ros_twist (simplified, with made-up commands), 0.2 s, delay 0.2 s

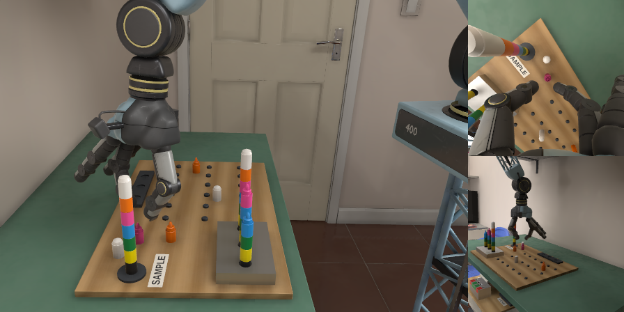R 699 -5 92, 12 8 -99, 65 -76 2, 28, tips 0 -26 176, 30 124 157, 0 24 178, -30 124 157. Camera 679 599 425, -20 -90 -39, -98 21 3

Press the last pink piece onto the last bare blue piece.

twist: {linear: {x: 0.004, y: -0.002, z: -0.005}, angular: {x: 0.00, y: 0.00, z: 0.00}}
gripper: {position: 0.027}
thumb: {thumb_x: 0.000, thumb_y: 0.000, thumb_z: 0.000}
index: {index_x: 0.000, index_y: 0.000, index_z: 0.000}
middle: {middle_x: 0.000, middle_y: 0.000, middle_z: 0.000}
ring: {ring_x: 0.000, ring_y: 0.000, ring_z: 0.000}
